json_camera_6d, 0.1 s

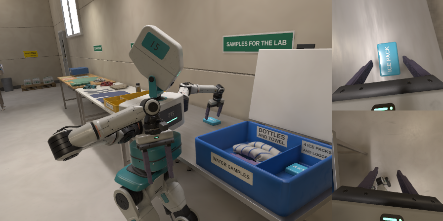R -20 242 871, 15 99 9, -93 17 -34, 69. L 380 51 1974, -10 82 56, 88 -19 44, 112. Base. Camera 687, -7 -96 -28
{"right": {"position": [-0.020, 0.242, 0.871], "rotation": [0.350, 0.030, -0.936, -0.925, 0.167, -0.341], "gripper": 0.069}, "left": {"position": [0.380, 0.051, 1.974], "rotation": [-0.472, -0.534, 0.701, 0.876, -0.193, 0.443], "gripper": 0.112}, "base": [0.000, 0.000, 0.000]}

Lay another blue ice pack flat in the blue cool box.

{"right": {"position": [-0.020, 0.242, 0.871], "rotation": [0.350, 0.030, -0.936, -0.925, 0.167, -0.341], "gripper": 0.069}, "left": {"position": [0.380, 0.068, 1.985], "rotation": [-0.460, -0.537, 0.707, 0.882, -0.190, 0.430], "gripper": 0.112}, "base": [0.000, 0.000, 0.000]}
